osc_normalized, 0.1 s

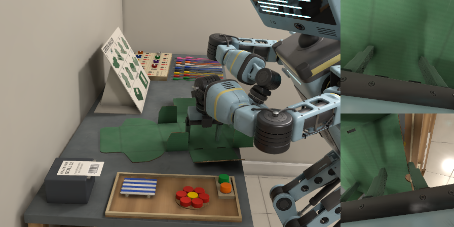R 370 19 15, 47 5 -88, -88 -10 -47, 45. L 510 114 17, 2 -21 -98, -99 -11 0, 94. Base. Camera 673 1438 665, -4 -92 -39, -100 3 2

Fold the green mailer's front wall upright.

[0.007, 0.003, 0.030, 0.000, 0.000, 0.000, 0.20, 0.000, 0.000, 0.000, 0.000, 0.000, 0.000, -0.71, 0.000, 0.000, 0.000]
